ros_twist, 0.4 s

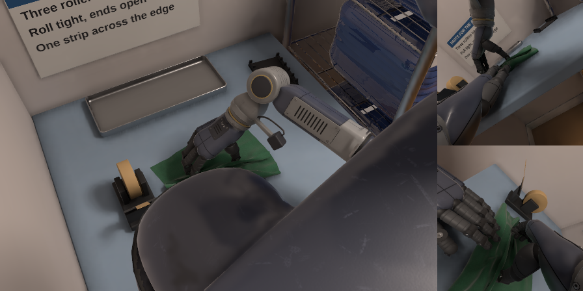R 463 49 865, 9 2 -100, 6 100 3, 84, tips 15 -3 124, 21 96 125, 4 96 125, -12 96 121, -27 97 106. L 334 43 809, 45 0 -90, -90 0 -45, 30, tips 55 -104 74, 27 -144 94, 5 -154 102, -17 -145 96, -40 -123 85. Base. Camera -54 265 1643, 57 -25 -78, -44 -90 -3

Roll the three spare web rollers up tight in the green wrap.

right_twist: {linear: {x: 0.045, y: -0.001, z: -0.006}, angular: {x: 0.00, y: 0.10, z: 0.00}}
right_gripper: {position: 0.084}
right_thumb: {thumb_x: 0.000, thumb_y: 0.000, thumb_z: 0.000}
right_index: {index_x: 0.000, index_y: 0.000, index_z: 0.000}
right_middle: {middle_x: 0.000, middle_y: 0.000, middle_z: 0.000}
right_ring: {ring_x: 0.000, ring_y: 0.000, ring_z: 0.000}
right_little: {little_x: 0.000, little_y: 0.000, little_z: 0.000}
left_twist: {linear: {x: 0.000, y: 0.000, z: 0.000}, angular: {x: 0.00, y: 0.00, z: 0.00}}
left_gripper: {position: 0.030}
left_thumb: {thumb_x: 0.000, thumb_y: 0.000, thumb_z: 0.000}
left_index: {index_x: -0.002, index_y: 0.001, index_z: 0.007}
left_middle: {middle_x: 0.000, middle_y: 0.000, middle_z: 0.000}
left_ring: {ring_x: 0.000, ring_y: 0.000, ring_z: 0.000}
left_little: {little_x: 0.000, little_y: 0.000, little_z: 0.000}
cmd_vel: {linear: {x: 0.000, y: 0.000}, angular: {z: 0.000}}
